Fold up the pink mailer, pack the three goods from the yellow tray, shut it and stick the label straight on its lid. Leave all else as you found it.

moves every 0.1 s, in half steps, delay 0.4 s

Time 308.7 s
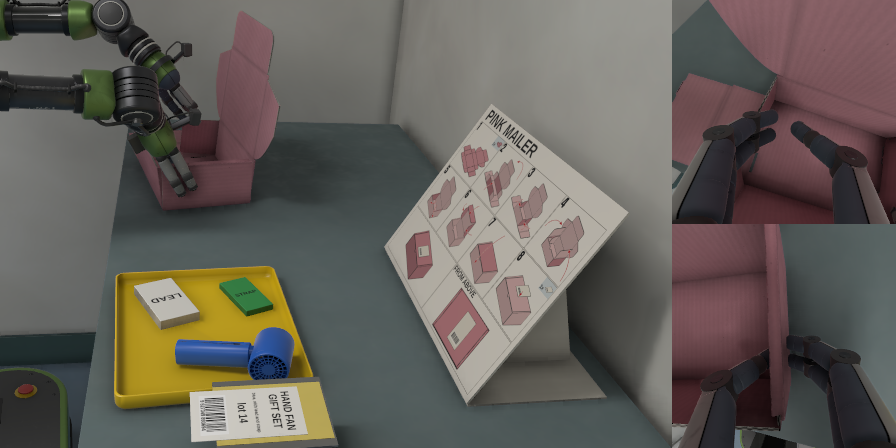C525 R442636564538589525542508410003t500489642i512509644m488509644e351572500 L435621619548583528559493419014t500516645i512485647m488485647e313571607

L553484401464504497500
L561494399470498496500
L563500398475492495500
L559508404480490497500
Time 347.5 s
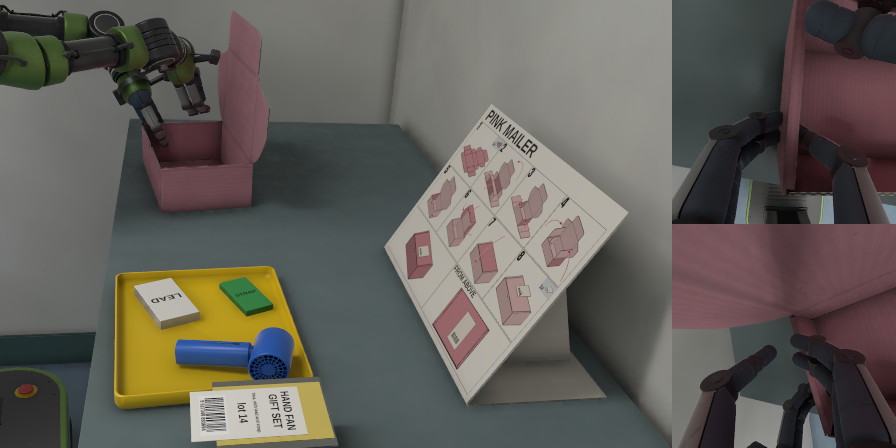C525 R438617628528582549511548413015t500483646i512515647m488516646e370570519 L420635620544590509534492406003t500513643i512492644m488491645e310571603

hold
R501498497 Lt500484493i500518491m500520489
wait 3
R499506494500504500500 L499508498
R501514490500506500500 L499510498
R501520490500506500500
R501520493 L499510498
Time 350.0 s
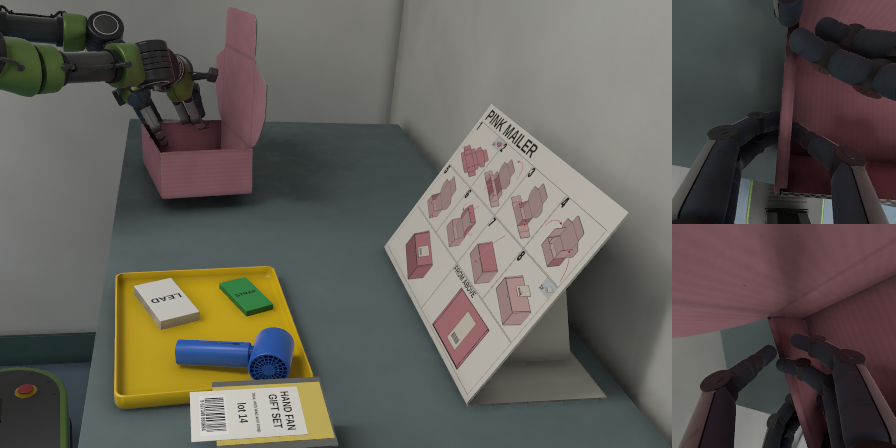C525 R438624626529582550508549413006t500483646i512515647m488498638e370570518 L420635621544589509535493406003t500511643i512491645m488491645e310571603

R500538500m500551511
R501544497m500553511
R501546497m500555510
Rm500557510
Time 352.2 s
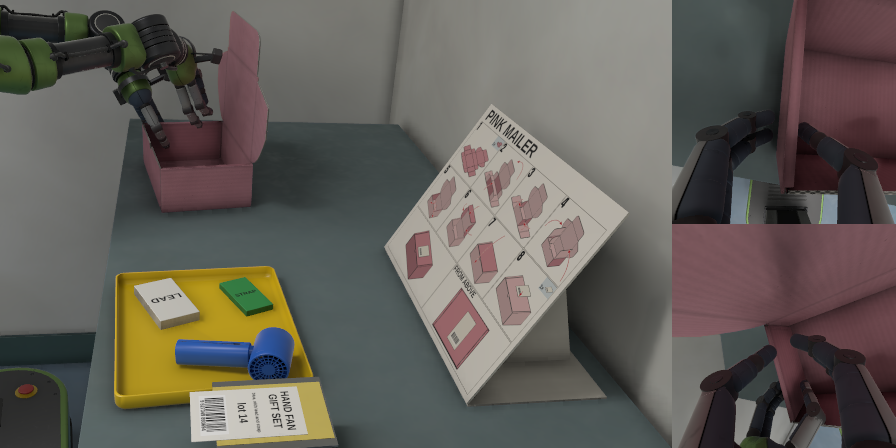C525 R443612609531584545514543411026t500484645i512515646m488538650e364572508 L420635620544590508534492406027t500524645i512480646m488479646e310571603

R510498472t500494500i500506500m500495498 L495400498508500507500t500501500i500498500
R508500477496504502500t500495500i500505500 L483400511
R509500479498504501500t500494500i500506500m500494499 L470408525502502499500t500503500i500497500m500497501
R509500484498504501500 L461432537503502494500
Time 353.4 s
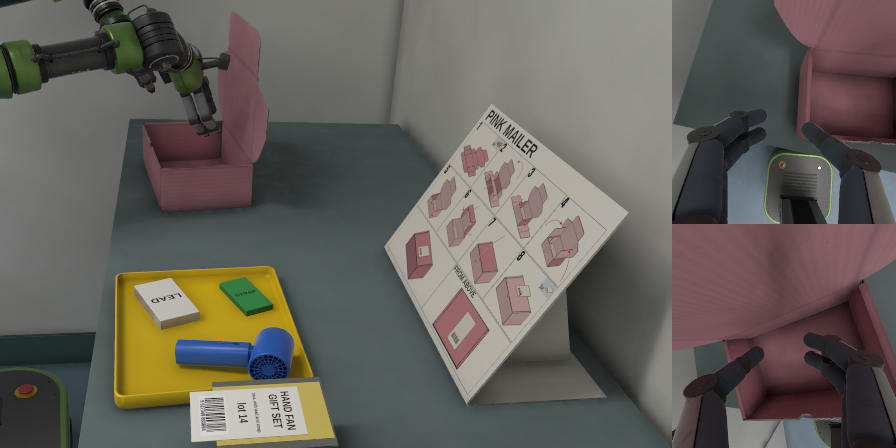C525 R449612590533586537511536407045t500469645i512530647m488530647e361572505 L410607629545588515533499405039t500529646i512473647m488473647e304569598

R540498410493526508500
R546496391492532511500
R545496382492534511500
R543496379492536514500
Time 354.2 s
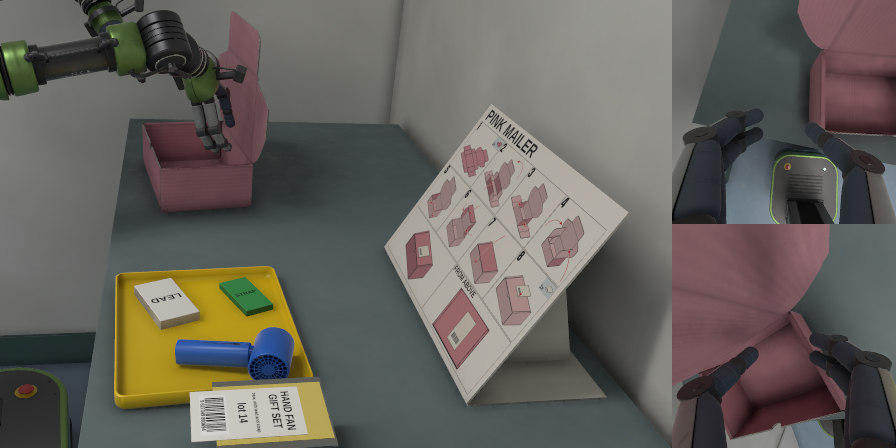C525 R460612568533591526488531406056t500463645i512536647m488536647e360572504 L405604635547587516532500405045t500532646i512469647m488470647e303569594

R552506383492538518500
R552506383493538520500
R554504382494538519500
R552502383494536519500
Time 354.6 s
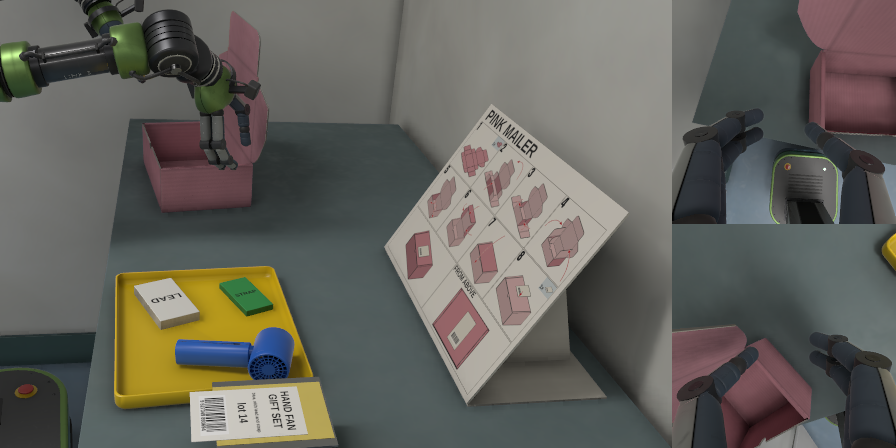C525 R469612544528595514463524410056t500463645i512536647m488536647e363572504 L405604635547587516532500405045t500532646i512469647m488470647e303569594

R550500382494536519500
R545496378496536518500 L497500499
R540494376497538520500
R533490375497538520500
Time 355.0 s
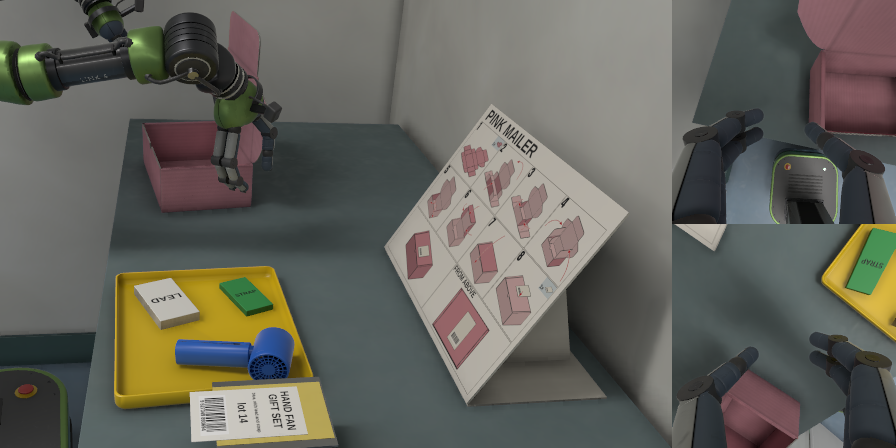C525 R477613526519598506443517419056t500463645i512536647m488536647e370571504 L405604635547587516532500405045t500532646i512469647m488470647e303569594

R526490381496536518500
R517490418497524511500
R507494458498512505500
hold
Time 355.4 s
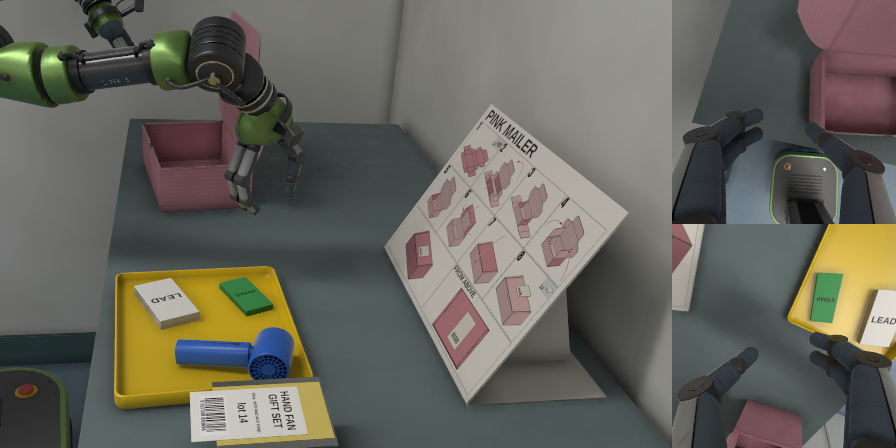C525 R485613505508600502425507434056t500463645i512536647m488536647e381569501 L405604635547587516532500405045t500532646i512469647m488470647e303569594

hold
hold
hold
hold
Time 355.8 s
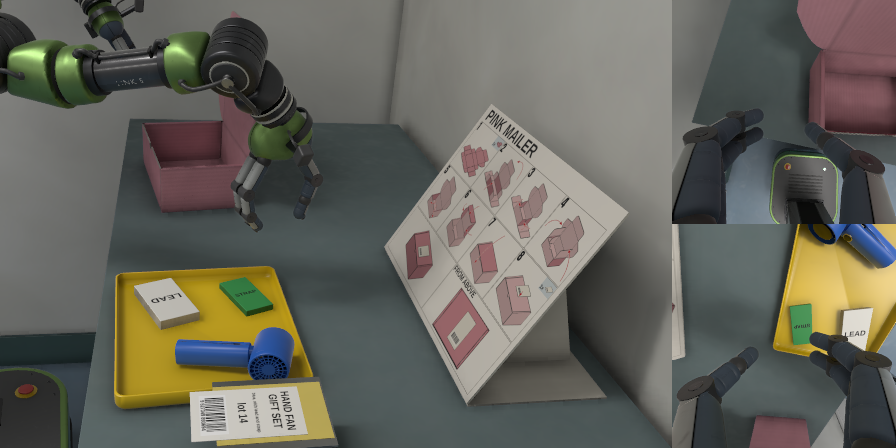C525 R488612489500600500415500447056t500463645i512536647m488536647e389566497 L405604635547587516532500405045t500532646i512469647m488470647e303569594

L496500502
R497498504 L496500505
hold
hold
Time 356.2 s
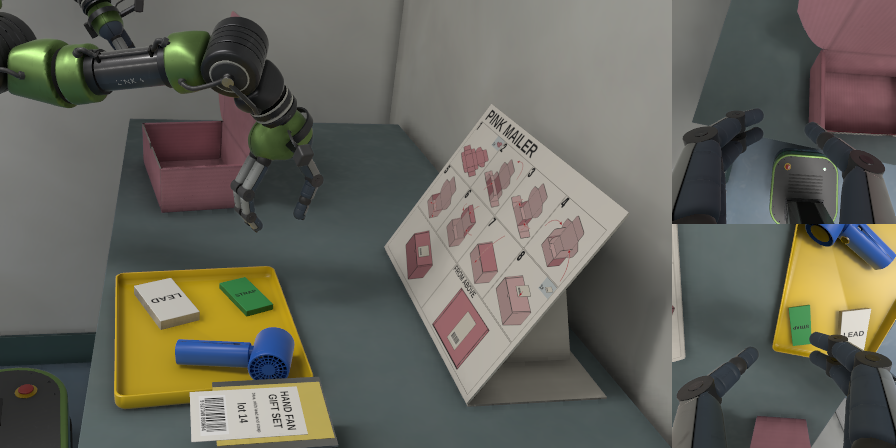C525 R488612488500600500415500447056t500463645i512536647m488536647e389566497 L405604635547587516532500405045t500532646i512469647m488470647e303569594

hold
hold
B496500501
B485500504
B471500509
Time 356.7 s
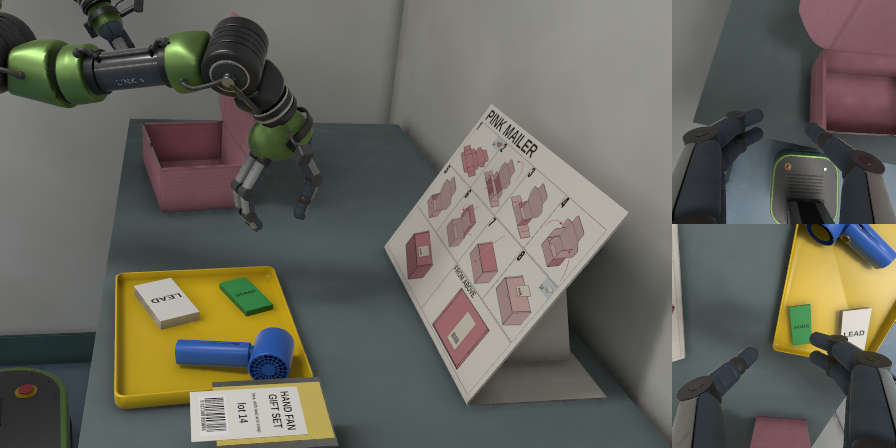C525 R488612489500600500415500447056t500463645i512536647m488536647e389566497 L405605635547587516532500405045t500532646i512469647m488470647e303569594

B462500511
B465500510
B479500506
hold
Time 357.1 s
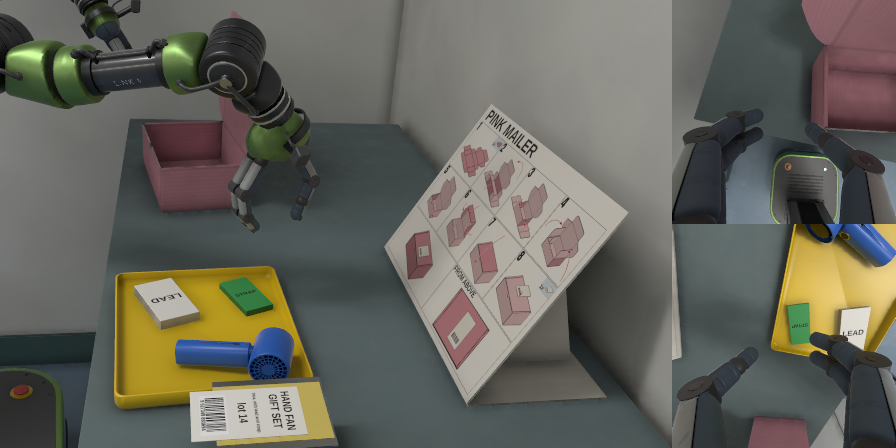C525 R486613489499600500416499446056t500463645i512536647m488536647e387566496 L401605635547587516533500405045t500532646i512469647m488470647e300569593

hold
hold
hold
hold
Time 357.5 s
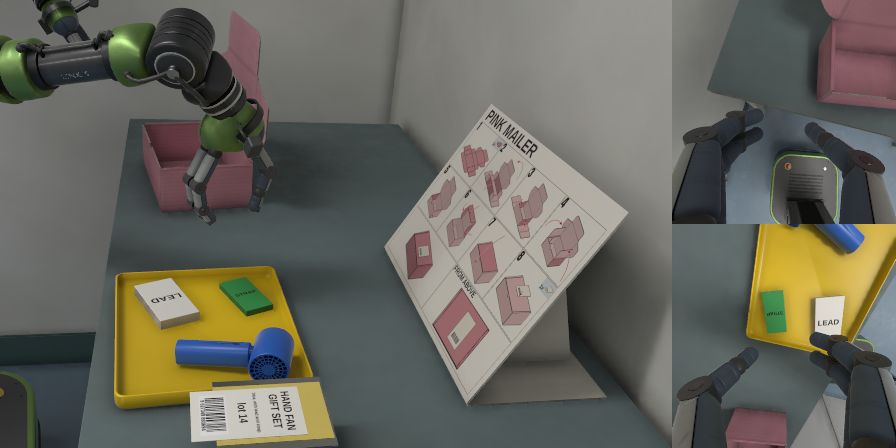C525 R472610488501600500417501444056t500463645i512536647m488536647e375566494 L383603632548586518535500406045t500532646i512469647m488470647e286569588

hold
hold
hold
hold
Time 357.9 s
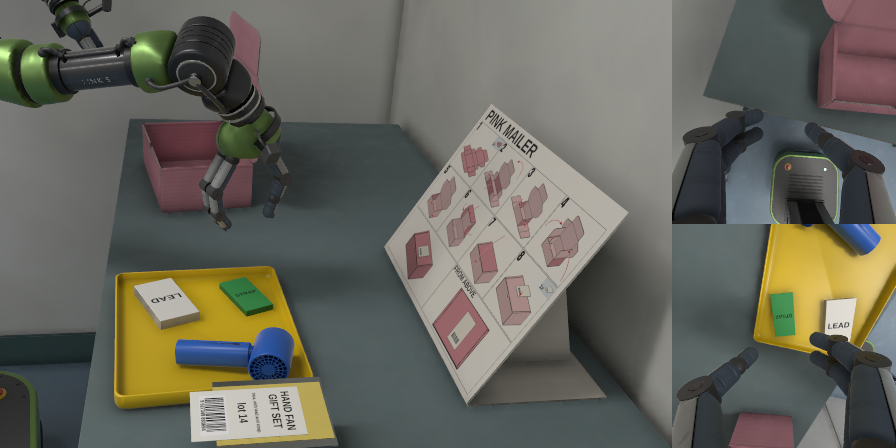C525 R477612490499600500417499444056t500463645i512536647m488536647e376566494 L388605633546587517535500406045t500532646i512469647m488470647e287569588

hold
hold
hold
R499532498t500498500i500502500m500502500
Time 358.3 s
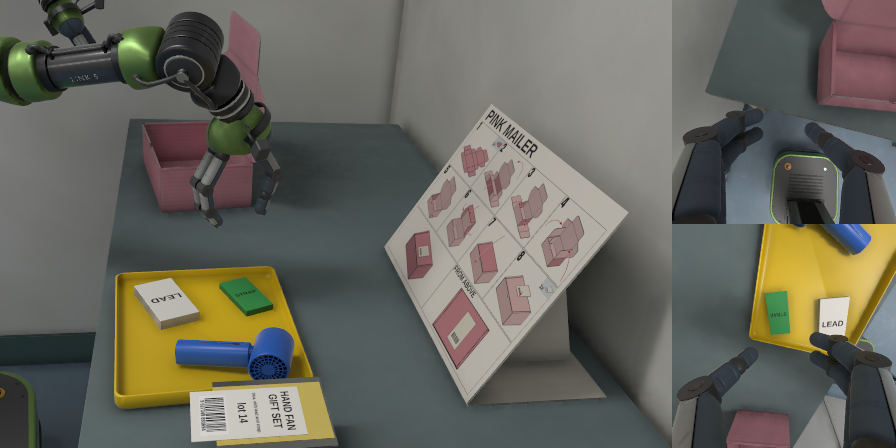C525 R475611489500600500417500444056t500463645i512536647m488536647e376566494 L386604632547587517535500406045t500532646i512469647m488470647e287569588

R504570500t500496500i500504500m500504500
R509598500
R509604500t500498500
R504602500
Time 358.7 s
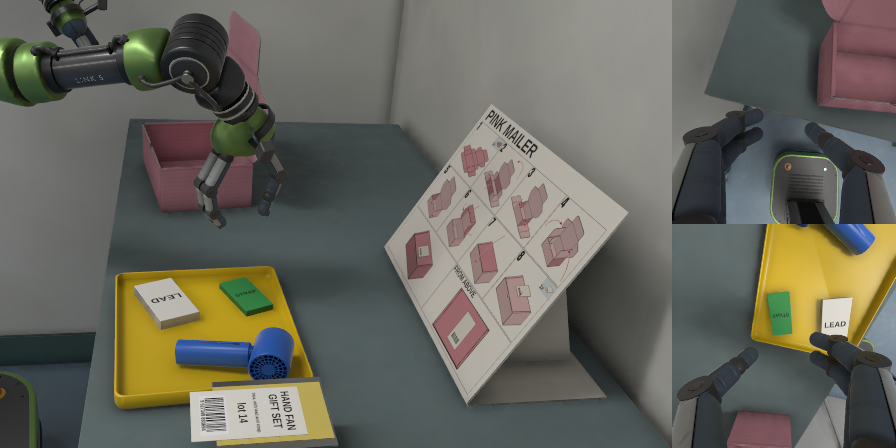C525 R475612489500600500417500444056t500463645i512536647m488536647e376566494 L387605633547587517535500406045t500532646i512469647m488470647e287569588

R500598500t500504500i500496500m500496500
R497576499t500505500i500495500m500495500
R496552500t500505500i500495500
R497526499t500505500i500495500m500495500
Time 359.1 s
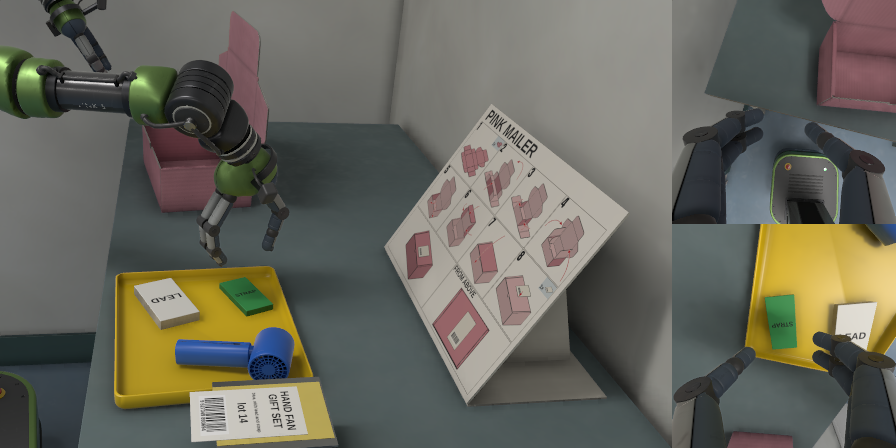C525 R477631489499600500417499444063t500459645i512539647m488539647e378566494 L387605633547587517535500406045t500532646i512469647m488470647e287569588

Rt500505500i500495500m500495500
R498502501t500505500i500495500m500495500
Rt500505500i500495500m500494500
Rt500505500i500495500m500494500
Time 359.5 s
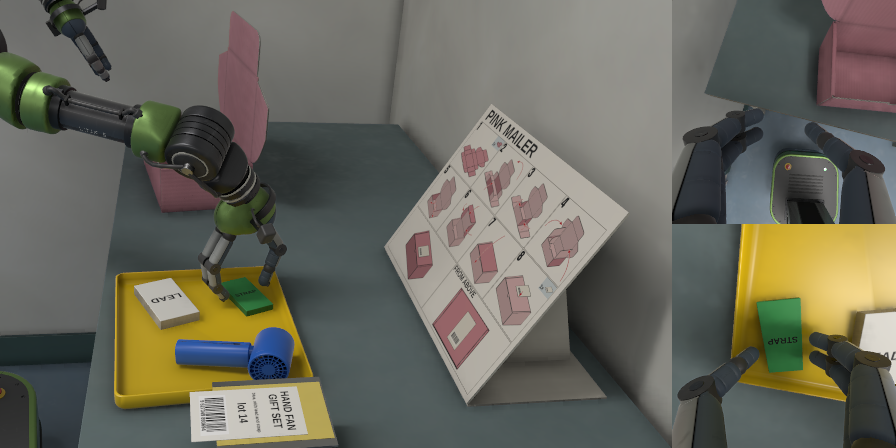C525 R477641489500600500417500444054t500464645i512535647m488535647e380565493 L387604633547587517535500406045t500532646i512469647m488470647e287569588

Rt500505500i500495500m500494500
Rt500501500i500499500m500499500
Rt500504499i500498499m500497499
Rt500507498i500495499m500494498
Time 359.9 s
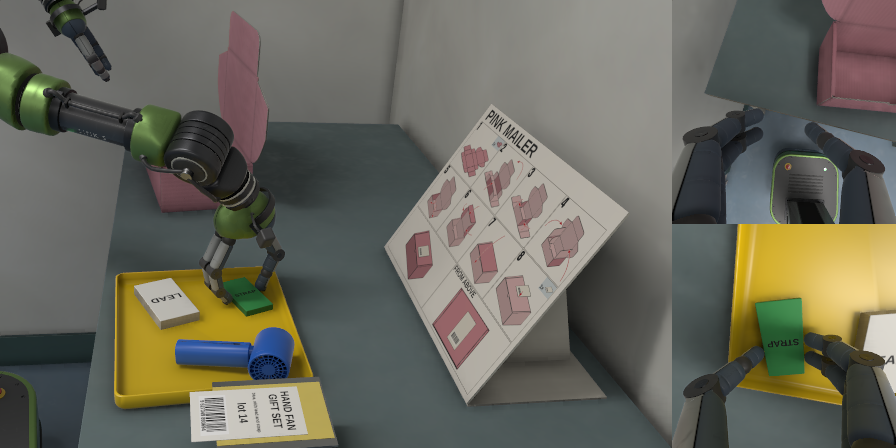C525 R477642489500600500417500444043t500470645i512530647m488529647e380565493 L387605633547587517535500406045t500532646i512469647m488470647e287569588

Rt500509498i500493499m500492498
Rt500509498i500493499
R497494499m500492498
R497478499
R497456499
R500420500
R499390503500498500500
R499370510500496500500
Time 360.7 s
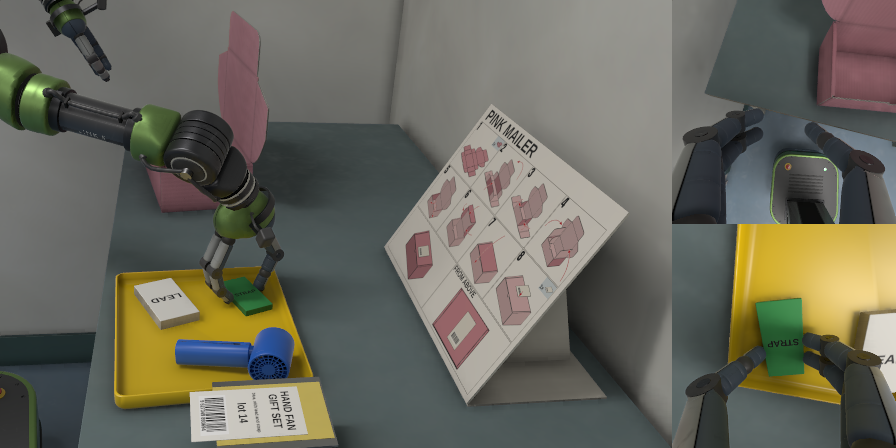C525 R477642489500600500417500444039t500471645i512528647m488528647e380565493 L387604633547587517535500406045t500532646i512469647m488470647e287569588

R495374523500492500500
R489410560500484500500
R484452597500472500500
R476488624499464503500
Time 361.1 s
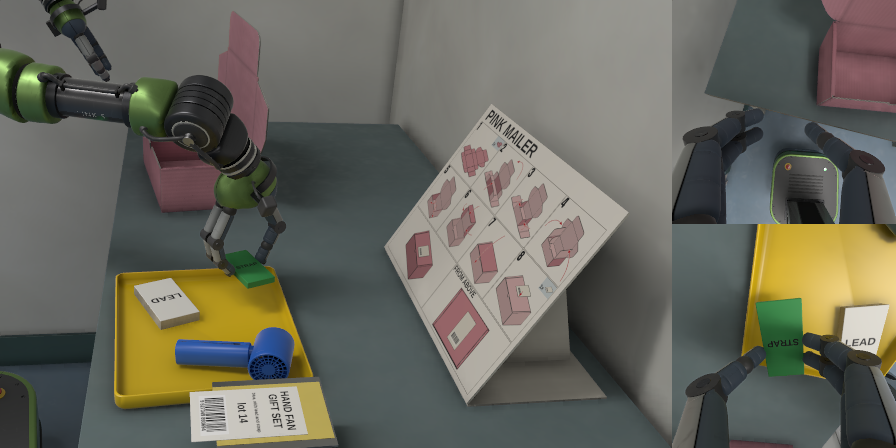C525 R477628489500600500417500444039t500471645i512528647m488528647e378566494 L387604633547587517535500406045t500532646i512469647m488470647e287569588

R471502632499460503500
R465508633500460500500
R460510631500460500500
R454510630500460500500
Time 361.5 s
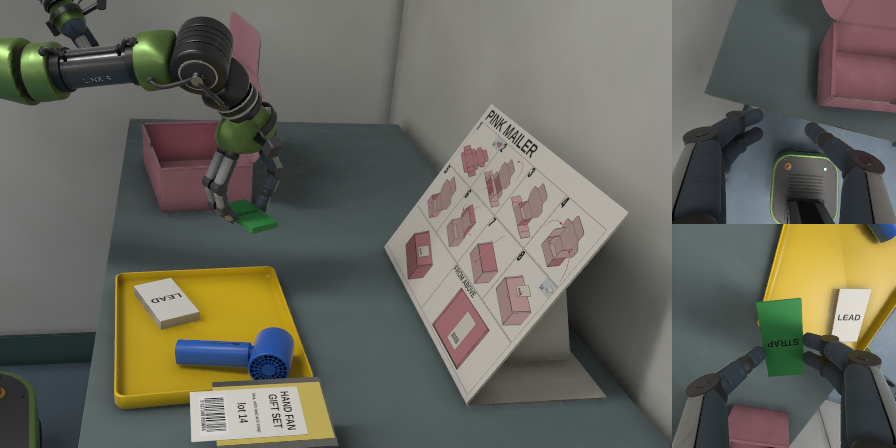C525 R475614503500600499426500432039t500471645i512528647m488528647e376567497 L387604633547587517535500406045t500532646i512469647m488470647e287569588

R451510627500460500500
R445510625502460499500
R441510623503460501500
R437508623503458501500
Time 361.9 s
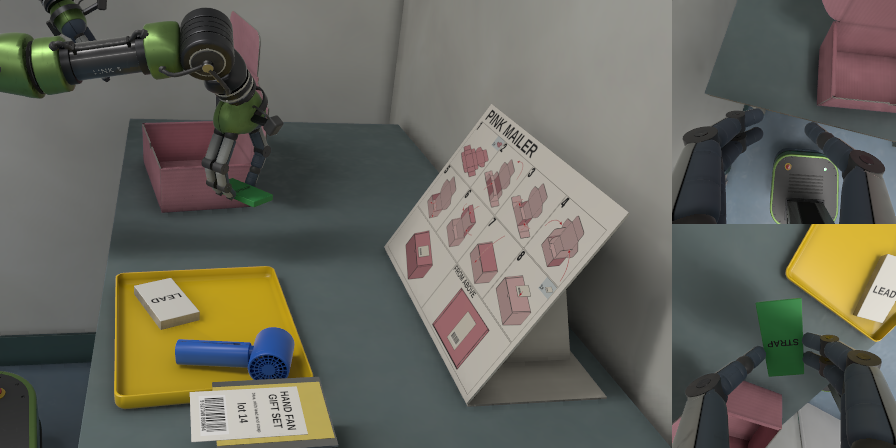C525 R470615524500600499442499418039t500471645i512528647m488528647e374567501 L387605633547587517535500406045t500532646i512469647m488470647e287569588

R436508621501456502500
R436506621500456500500
R438504620500456500500
R441500623503454501500
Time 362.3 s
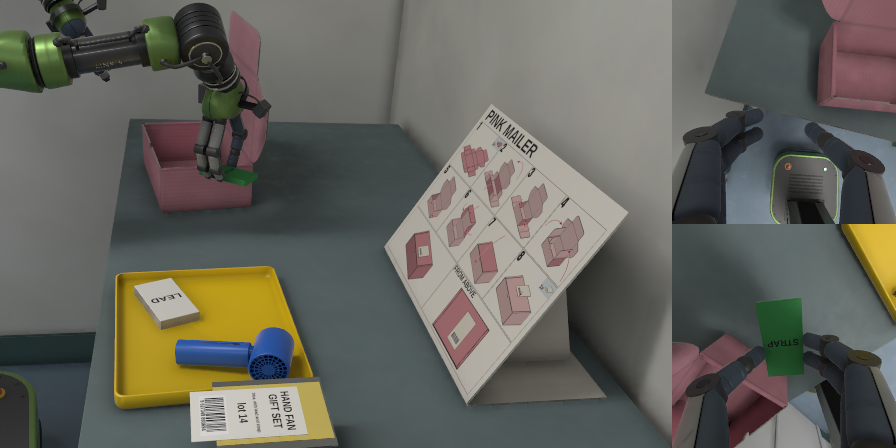C525 R461617546500600499464499407039t500471645i512528647m488528647e371568506 L387605633547587517535500406045t500532646i512469647m488470647e287569588

R444498624503454501500
R444496624503454501500
R441494623503454501500
R436492621503454501500
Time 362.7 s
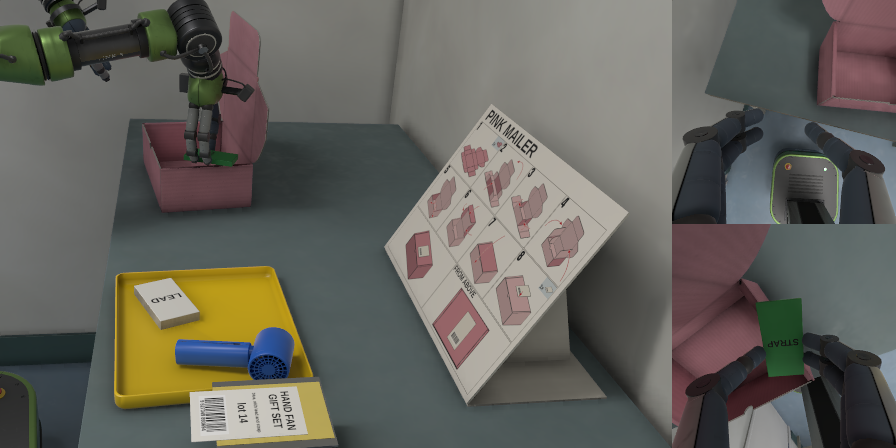C525 R450619567501600498490498401039t500471645i512528647m488528647e370568511 L387605633547587517535500406045t500532646i512469647m488470647e287569588

R436492612503456501500
R452494576501470502500
R474496537
hold
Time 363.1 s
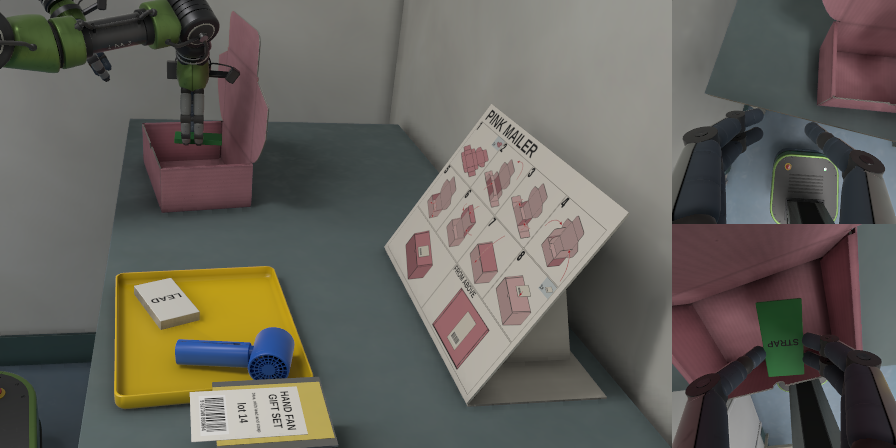C525 R439618592501600499521499402039t500471645i512528647m488528647e374564522 L387605633547587517535500406045t500532646i512469647m488470647e287569588

R497498499503498501500
hold
hold
R504522500
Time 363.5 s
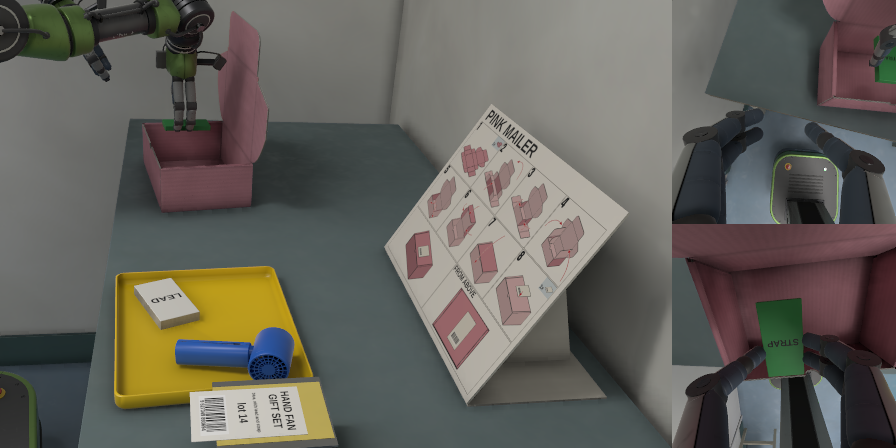C525 R433617602500600499534499406039t500471645i512528647m488528647e375562527 L387605633547587517535500406045t500532646i512469647m488470647e287569588

R508548502
R510576501
R507592501
R504590500
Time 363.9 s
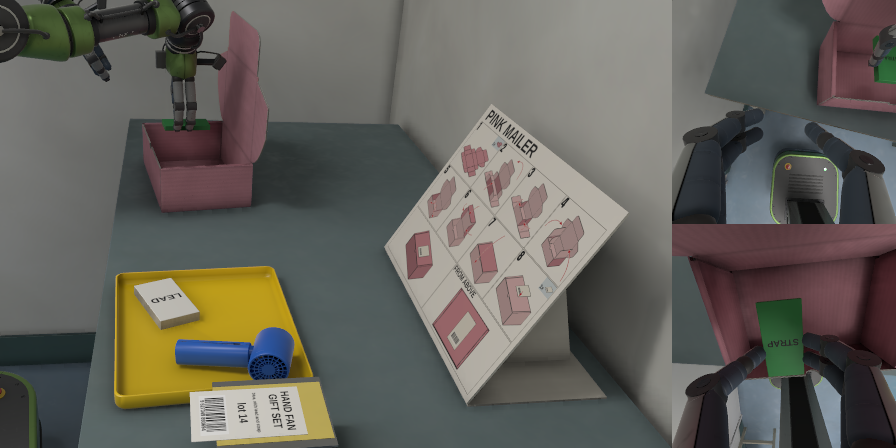C525 R433618602500600500535500406039t500471645i512528647m488528647e376562527 L387605633547587517535500406045t500532646i512469647m488470647e287569588

R502580499
R500560500
R497544499t500507498i500495498m500495499
R497524499t500502500i500498500m500498500
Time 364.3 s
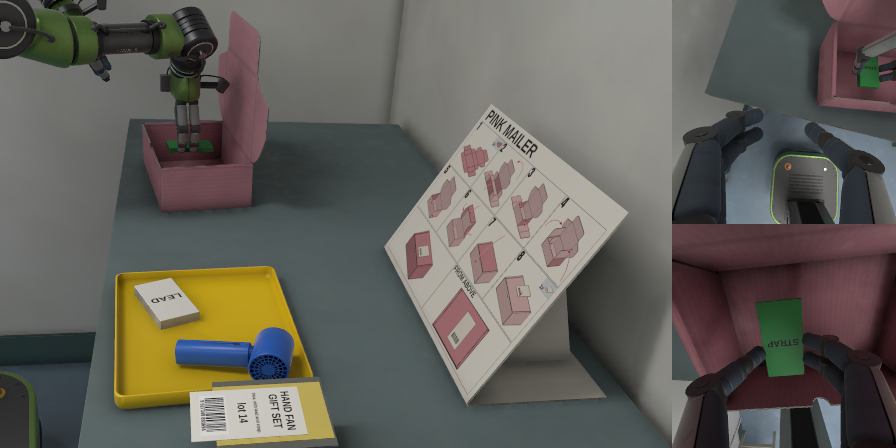C525 R435633603499600500535500406039t500471645i512528647m488528647e378561529 L387605633547587517535500406045t500532646i512469647m488470647e287569588

R499510498t500499500i500501500m500501500
Rt500498500i500502500m500502500
Rt500497500i500503500m500503500
Rt500496500i500504500m500504500
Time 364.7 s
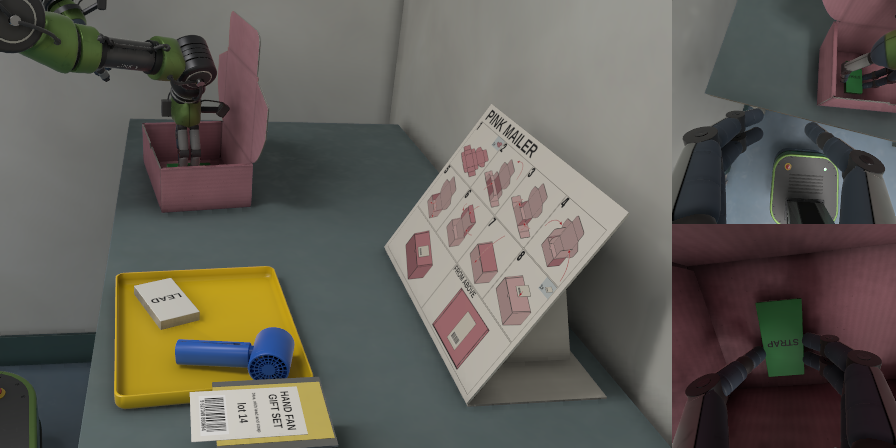C525 R435642603500600500535500406039t500471645i512528646m488528647e380559531 L387605633547587517535500406045t500532646i512469647m488470647e287569588

Rt500496500i500504500m500504500
hold
hold
hold
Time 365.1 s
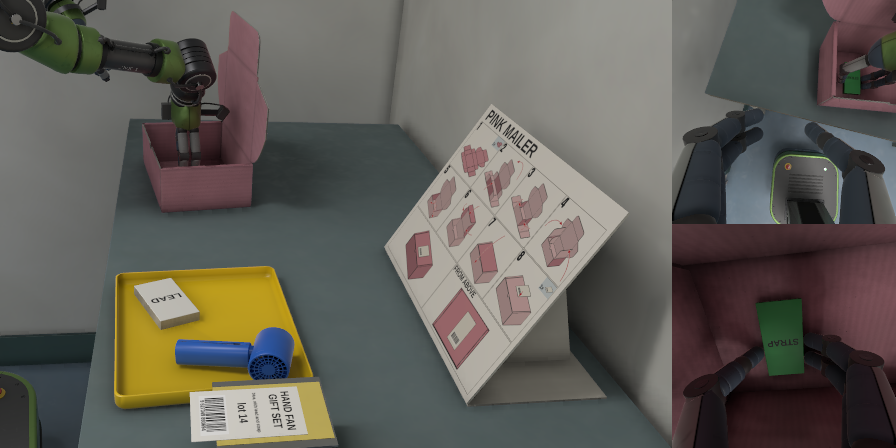C525 R435642603500600500535500406045t500468645i512530647m488530647e380559531 L387605633547587517535500406045t500532646i512469647m488470647e287569588

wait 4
R498498496
hold
hold
hold
R494454497
R490408494t500499500i500501500m500501500
R488376491
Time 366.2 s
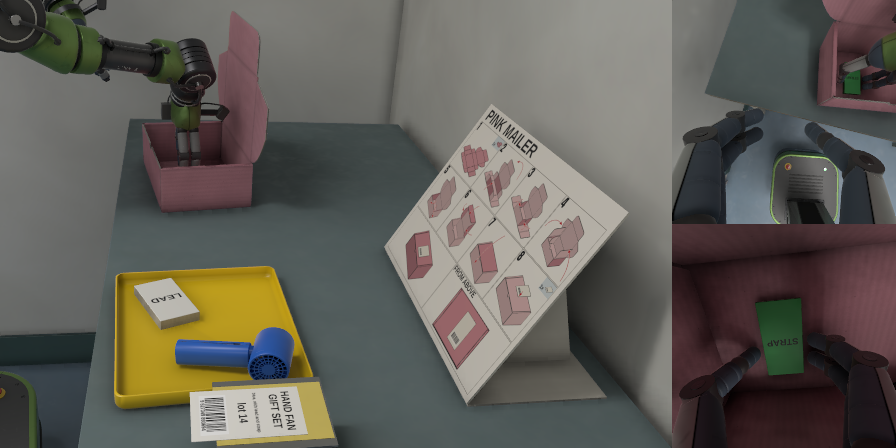C525 R435642602500600500535500406051t500465645i512533647m488533647e380559531 L387605633547587517535500406045t500532646i512469647m488470647e287569588

R490374485500502500500t500497500i500504500m500504500
R499400473498508501500t500497500i500503500m500503500
R511432462498512501500t500496500i500504500m500504500
R520468453498514501500t500496500i500504500m500504500
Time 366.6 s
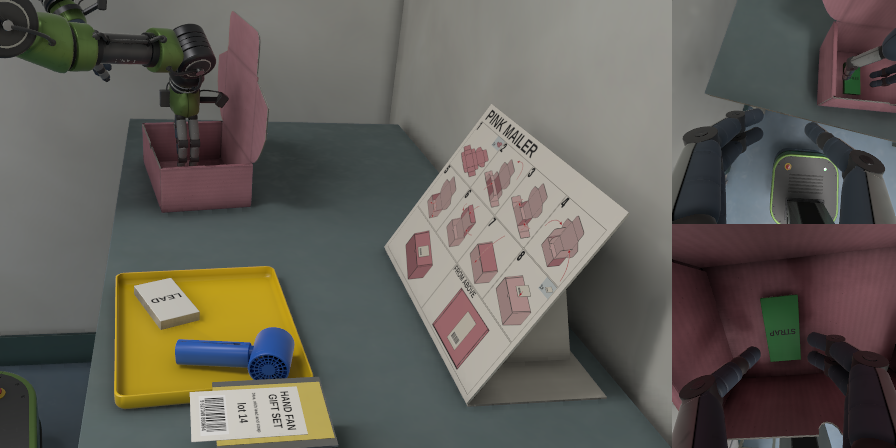C525 R434630602500600501535501406052t500465645i512534647m488534647e377562528 L387605633547587517535500406045t500532646i512469647m488470647e287569588

R528486451498514501500t500496500i500504500m500504500
R527498449498516501500t500496500i500505500m500505500
R530502447498516501500t500496500
R534502436498520501500t500495500i500505500m500505500
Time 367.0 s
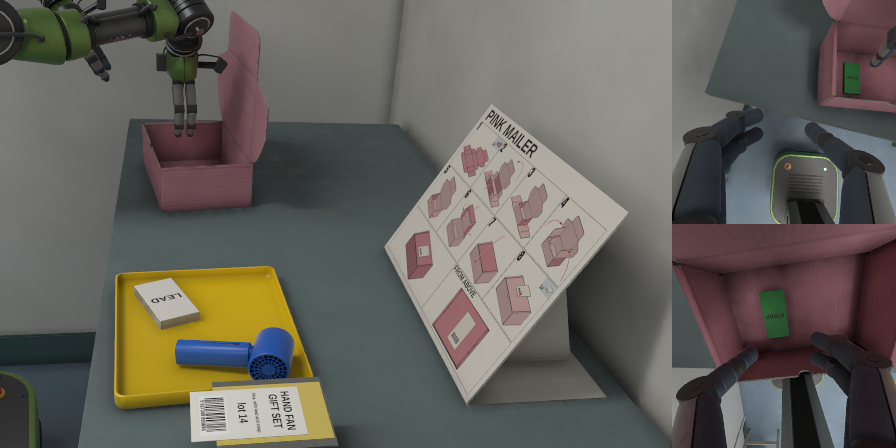C525 R435617598500600500530500405059t500461645i512537647m488537647e374563525 L387605633547587517535500406045t500532646i512469647m488470647e287569588

R539502422498524501500
R544504401498530501500
R545506387498534501500
R542506377498538501500
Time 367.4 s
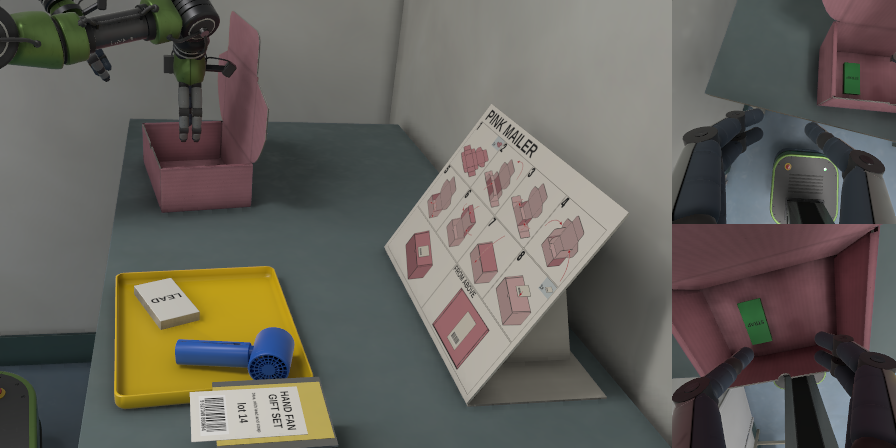C525 R441617587499600500520500402069t500456645i512543647m488543647e374565520 L387605633547587517535500406045t500532646i512469647m488470647e287569588

R539504374498540501500
R533504373498540501500
R530504370498540501500
R522502369498540501500
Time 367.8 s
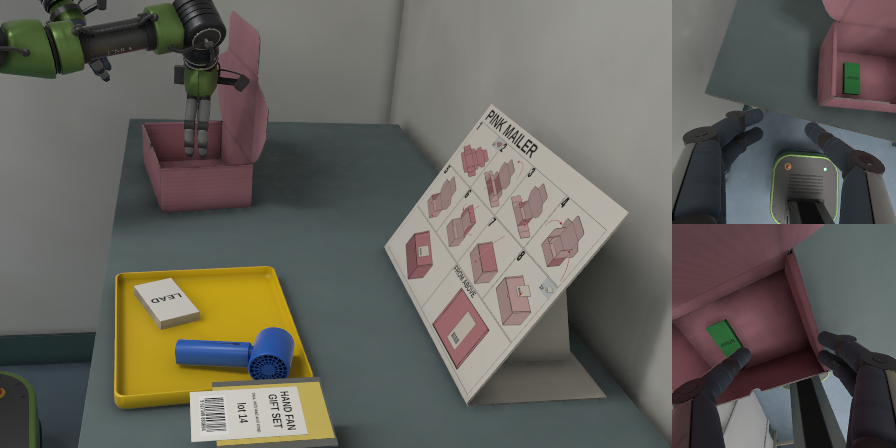C525 R449618569498600499500499400074t500454645i512545647m488545647e373567513 L387605633547587517535500406045t500532646i512469647m488470647e287569588

R516502366496540502500
R510498367498540501500
R505498367498540501500
R501494368497542499500
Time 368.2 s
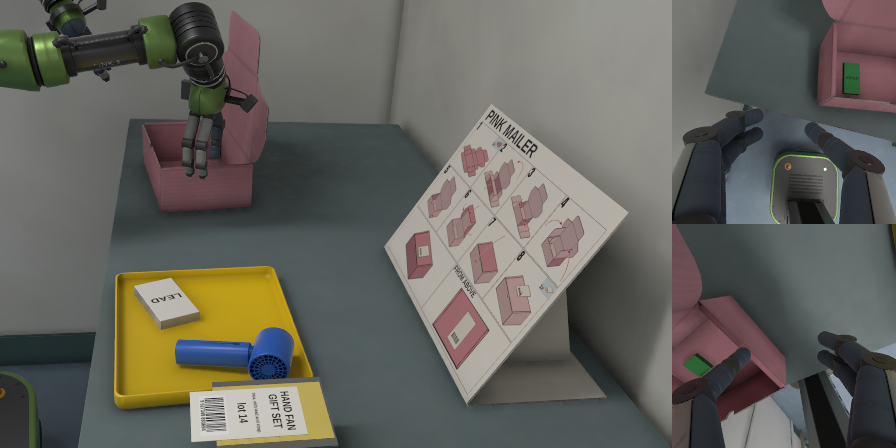C525 R454618549497600499479499402074t500454645i512545647m488545647e370568508 L387605633547587517535500406045t500532646i512469647m488470647e287569588

R496492368497542499500
R495486369499542498500
R493484370499542498500
R490480369498540496500
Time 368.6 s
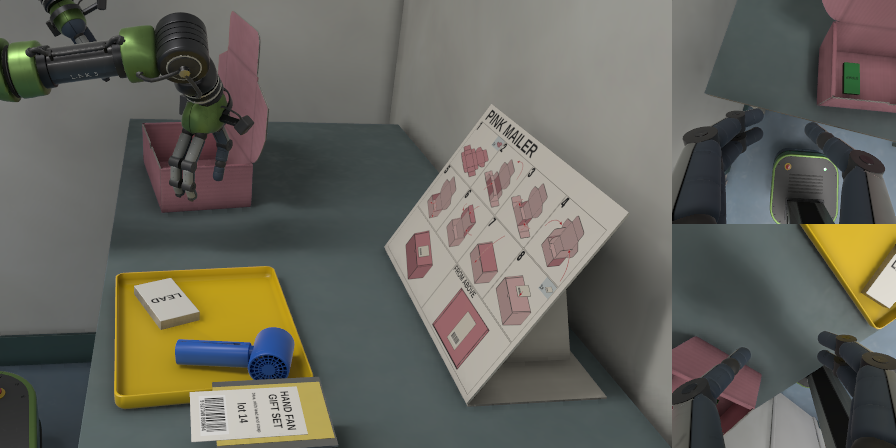C525 R456618523496600500453498412074t500454645i512545647m488545647e364570501 L387605633547587517535500406045t500532646i512469647m488470647e287569588

R486480369497540495500
R480478370497540495500
R477478378497538495500
R480484417498528496500
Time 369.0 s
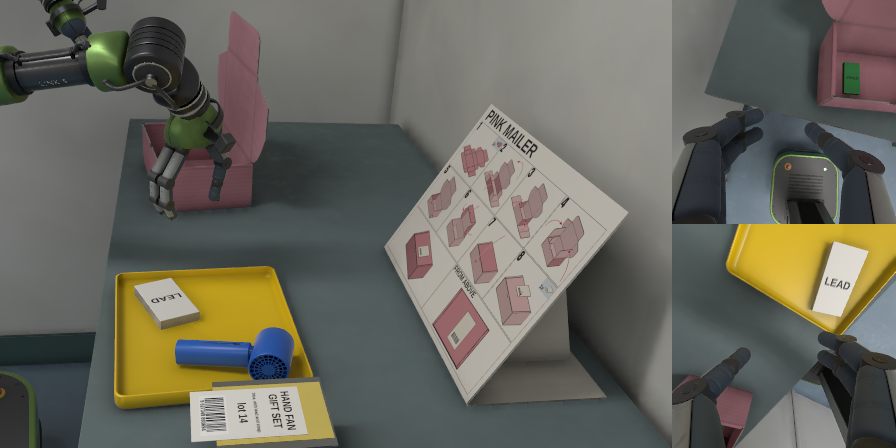C525 R455616500497600501432499427074t500454645i512545647m488545647e360571497 L387605633547587517535500406045t500532646i512469647m488470647e287569588

R487492459
hold
hold
hold
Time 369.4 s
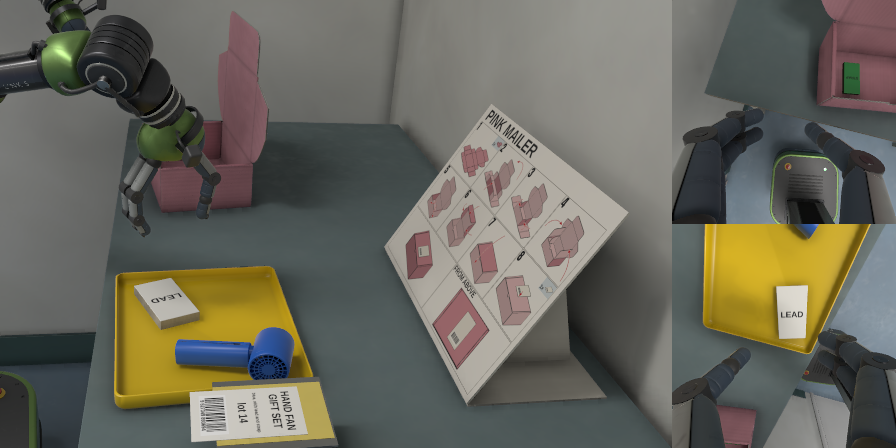C525 R452612479500600501417501444074t500454645i512545647m488545647e356571496 L387604633547587517535500406045t500532646i512469647m488470647e287569588

hold
hold
hold
hold
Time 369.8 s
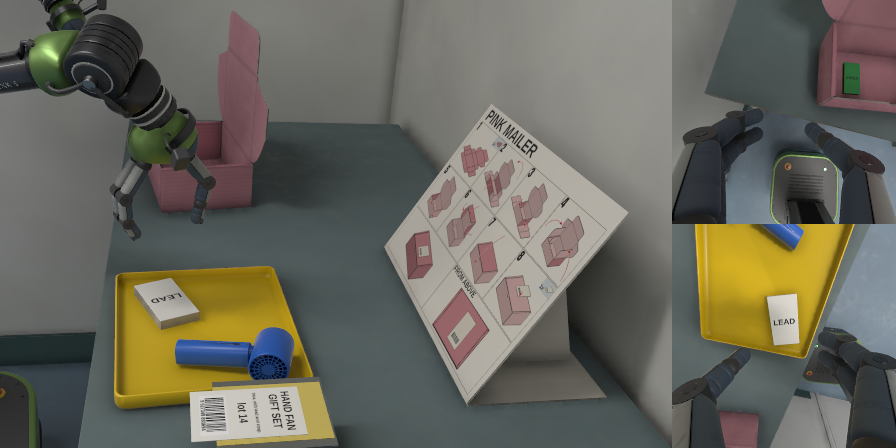C525 R451612478500600500416500446074t500454645i512545647m488545647e356571496 L387605633547587517535500406045t500532646i512469647m488470647e287569588

R498498501
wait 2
R501532497t500499500i500501500m500501500
R504568495
R505594493
R505600493500498500500
R504602495
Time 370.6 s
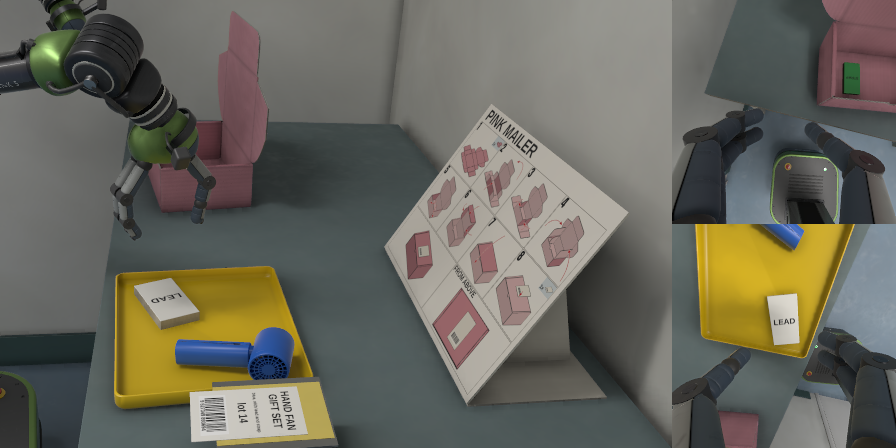C525 R452613478500600500416500445074t500454645i512545647m488545647e356571496 L387605633547587517535500406045t500532646i512469647m488470647e287569588

R501598497t500504500i500496500m500496500
R497578499t500505500i500495500m500495500
R497552499t500505500i500495500
R498526501t500505500i500495500m500495500
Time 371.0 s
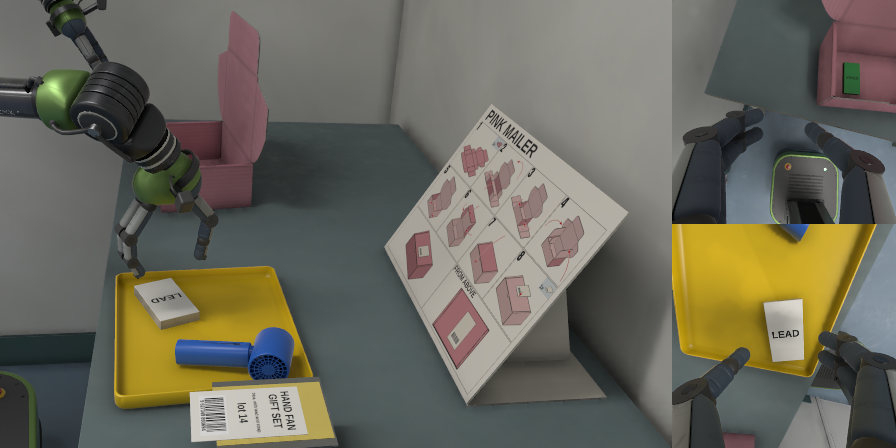C525 R453631477500600500417500445075t500453645i512545647m488545647e357571495 L387605633547587517535500406045t500532646i512469647m488470647e287569588

Rt500505500i500495500m500495500
Rt500505500i500495500m500495500
Rt500505500i500495500m500495500
Rt500505500i500495500m500495500
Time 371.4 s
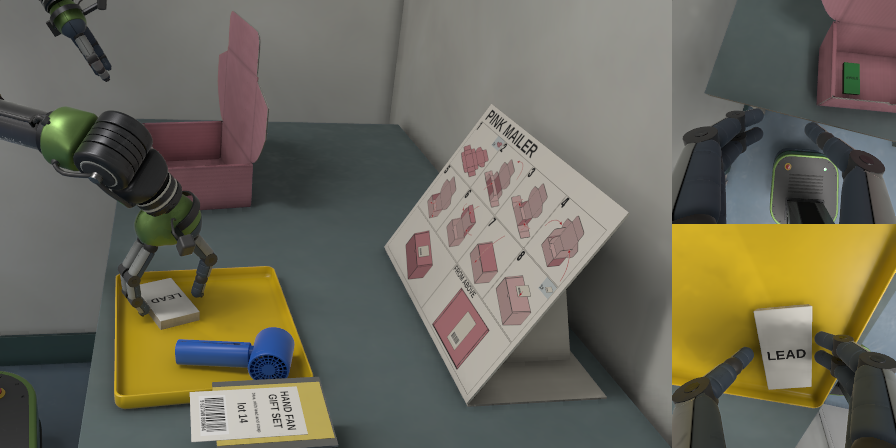C525 R453641477500600500417500445066t500458645i512541647m488541647e358571495 L387604633547587517535500406045t500532646i512469647m488470647e287569588

Rt500505500i500495500m500495500
Rt500502500i500499500m500499500
Rt500505499i500497499m500497499
Rt500508499i500494499m500494499
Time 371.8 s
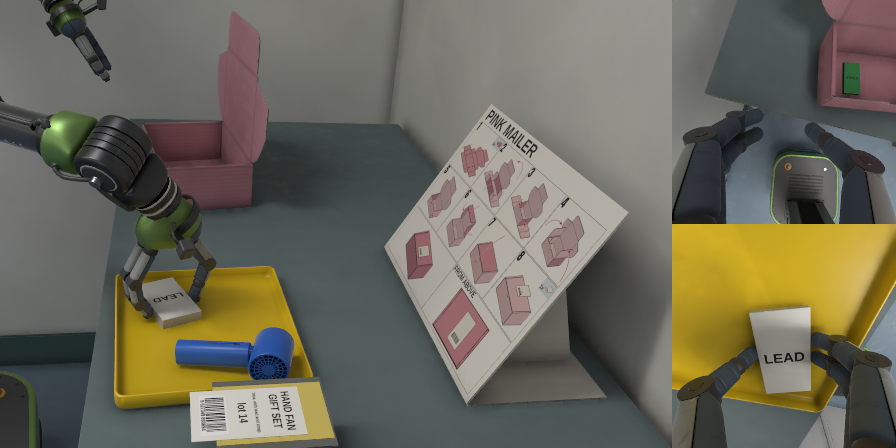C525 R453642477500600500417500445055t500464646i512535647m488536647e358571495 L387605633547587517535500406045t500532646i512469647m488470647e287569588

Rt500509498i500493499m500493499
Rt500509498i500492499m500492499
R497496499
R498480501
R498456501
R498422501
R500392500
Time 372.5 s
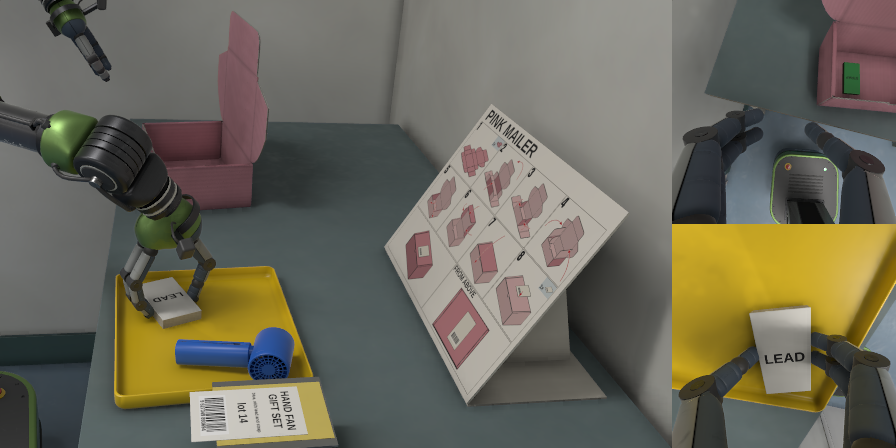C525 R453642477500600500417500445052t500465645i512535647m488535647e358571495 L387605633547587517535500406045t500532646i512469647m488470647e287569588

R502378499497496499500
R504382498493488499500
R510412497484478500500
R513444495479468500500
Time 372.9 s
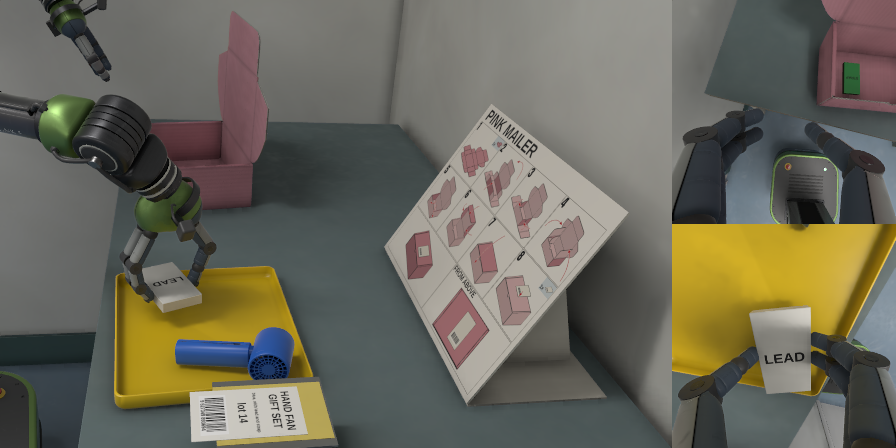C525 R453633477500600500417500445052t500465645i512535647m488535647e357571495 L387605633547587517535500406045t500532646i512469647m488470647e287569588

R518472495475464500500
R518486495474462498500
R518494495474462498500
R517496493473460496500
